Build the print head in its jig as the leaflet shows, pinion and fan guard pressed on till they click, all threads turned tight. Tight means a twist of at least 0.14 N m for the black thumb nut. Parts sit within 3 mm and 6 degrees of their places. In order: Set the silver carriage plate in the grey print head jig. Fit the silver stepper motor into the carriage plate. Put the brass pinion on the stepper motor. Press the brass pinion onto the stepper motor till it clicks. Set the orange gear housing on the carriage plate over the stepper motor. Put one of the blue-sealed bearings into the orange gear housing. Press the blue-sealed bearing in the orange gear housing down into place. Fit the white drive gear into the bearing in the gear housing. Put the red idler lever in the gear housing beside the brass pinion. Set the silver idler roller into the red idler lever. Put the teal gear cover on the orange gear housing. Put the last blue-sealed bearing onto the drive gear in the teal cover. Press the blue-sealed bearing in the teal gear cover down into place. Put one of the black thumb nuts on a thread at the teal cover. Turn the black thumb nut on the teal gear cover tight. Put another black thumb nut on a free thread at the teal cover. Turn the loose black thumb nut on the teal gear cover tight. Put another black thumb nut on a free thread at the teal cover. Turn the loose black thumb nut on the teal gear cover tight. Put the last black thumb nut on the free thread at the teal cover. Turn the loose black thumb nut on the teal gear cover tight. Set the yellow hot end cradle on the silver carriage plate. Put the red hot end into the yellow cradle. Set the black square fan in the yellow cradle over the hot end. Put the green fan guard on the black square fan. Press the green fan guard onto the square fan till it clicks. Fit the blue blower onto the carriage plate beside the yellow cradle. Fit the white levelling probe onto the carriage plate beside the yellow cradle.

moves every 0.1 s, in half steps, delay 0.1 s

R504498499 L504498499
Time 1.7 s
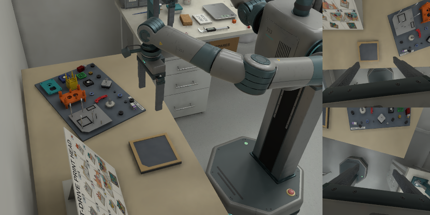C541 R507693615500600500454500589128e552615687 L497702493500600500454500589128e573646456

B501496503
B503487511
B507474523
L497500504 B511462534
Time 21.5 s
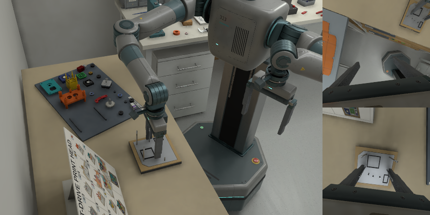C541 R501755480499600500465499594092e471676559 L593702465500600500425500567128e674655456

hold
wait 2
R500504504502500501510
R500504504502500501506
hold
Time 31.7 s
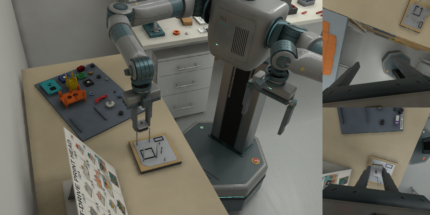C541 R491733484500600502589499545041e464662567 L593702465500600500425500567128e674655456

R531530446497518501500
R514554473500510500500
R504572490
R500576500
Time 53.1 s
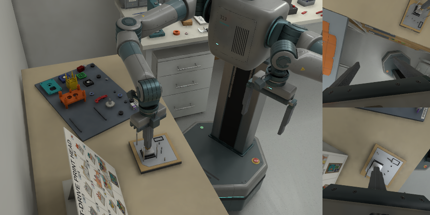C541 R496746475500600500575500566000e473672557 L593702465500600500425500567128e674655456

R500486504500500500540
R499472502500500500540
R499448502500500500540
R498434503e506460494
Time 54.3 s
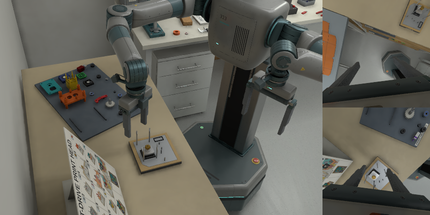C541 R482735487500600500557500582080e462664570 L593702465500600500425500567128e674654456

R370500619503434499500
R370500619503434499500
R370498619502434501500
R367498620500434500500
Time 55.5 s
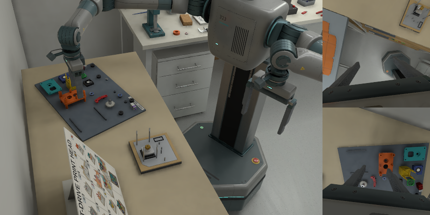C541 R416740545500600500450500586080e440669627 L592702466500600500425500567128e674655456

R476512523
R492504509501494503500
hold
hold
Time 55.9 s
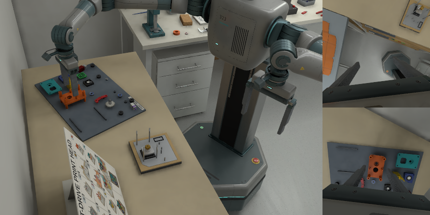C541 R409743551500600499440500580080e440670631 L592702466500600500425500567128e674655456

hold
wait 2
R503498499
hold
hold
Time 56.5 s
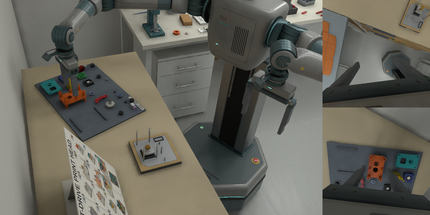C541 R409743551499600500440500580080e440670631 L592702466500600500425500567128e674655456

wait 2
R503504502
R503510502
R503524502
R503536502
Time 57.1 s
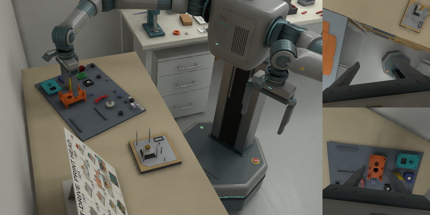C541 R409744551499600500440500580080e440671631 L592702466500600500425500567128e674655456

R503542502
R503542502
R503534502
R502526501
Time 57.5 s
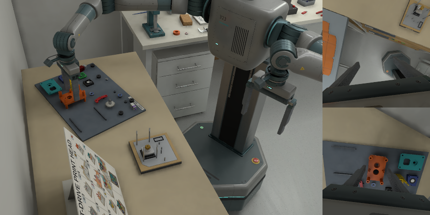C541 R410751551499600500440500580080e440674630 L592702466500600500425500567128e674655456

R502516501
hold
hold
hold
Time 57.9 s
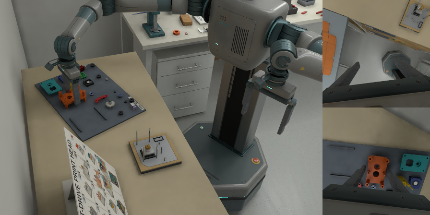C541 R410754551499600500440500580080e440676630 L592702466500600500425500567128e674655456

hold
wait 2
R501498503500500500493
hold
R502498501500500500493
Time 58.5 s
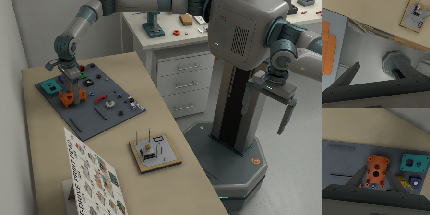C541 R410754551499600500440500580073e440676630 L592702466500600500425500567128e674655456

R502498501
R502498501500500500493
hold
R507492497500502500500
R512480491500508500504
R537454471500522500500
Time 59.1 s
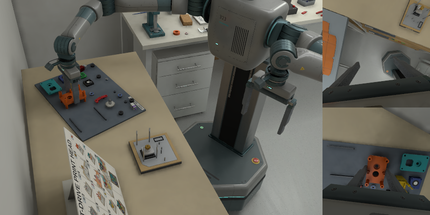C541 R410754551500600500440500580067e440676630 L592702466500600500425500567128e674655456

R567422445500540500500
R598398417500558500500e506448438
R619386400500572500500
R631400391500580500500
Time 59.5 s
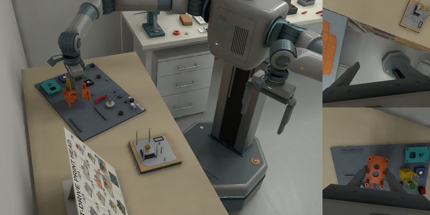C541 R419744543499600500457500590067e440671626 L592702466500600500425500567128e674655456

R636426387498584499500
R636456387498586499500
R635480388498586499500
R635492388498584499500
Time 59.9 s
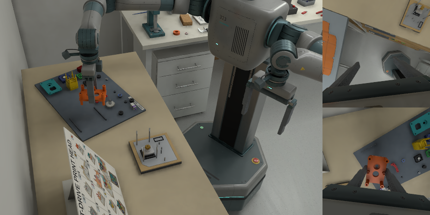C541 R441730524499600500503500600067e443663609 L593702465500600500425500567128e674655456

R635496388498584499500e550490371
R636498387498584499500e558488372
R636498387500584500500
R632498389499584502500
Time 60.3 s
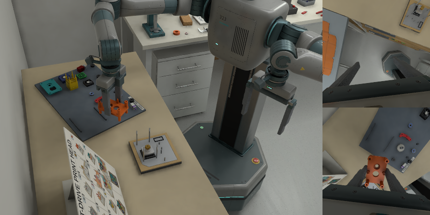C541 R464729505500600501550499586067e451661588 L593702465500600500425500567128e674655456

R631498391499582502500
R617498403497574501500
R599498420497562501500
R569500446498544499500
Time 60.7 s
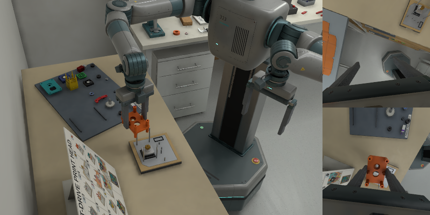C541 R486730485499600502584499554067e465660567 L593702465500600500425500567128e674655456

R540500470498526499500
R516500489498512499500
R504500498
hold
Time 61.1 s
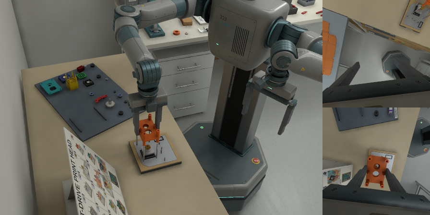C541 R495730478500600502594500535067e472660559 L593702465500600500425500567128e674655456

hold
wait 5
R500498504
R499498506
hold
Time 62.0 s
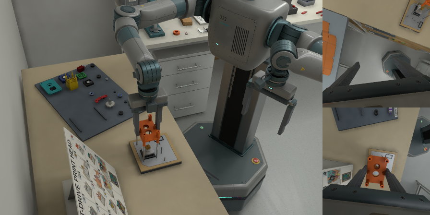C541 R495730478500600501594500535067e472660559 L593702465500600500425500567128e674655456

hold
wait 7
R501500503
R501502503
R501506503
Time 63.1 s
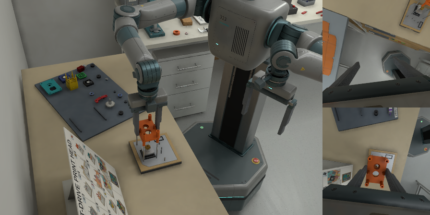C541 R495730478500600501594500535067e471660559 L593702465500600500425500567128e674655456

R499510502502502501500
R499510502
R499510502
R501506503500500500500
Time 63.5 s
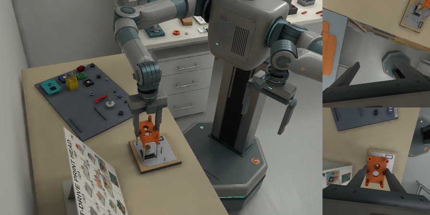C541 R495732478500600502594500534067e472661559 L593702465500600500425500567128e674655456

hold
R500500504
hold
hold
R500502504
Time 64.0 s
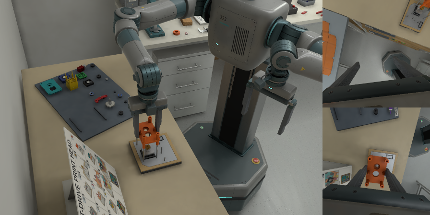C541 R495733478500600502594500535067e472662559 L593702465500600500425500567128e674655456

R500510504
R500524504
R500538504
R500546504
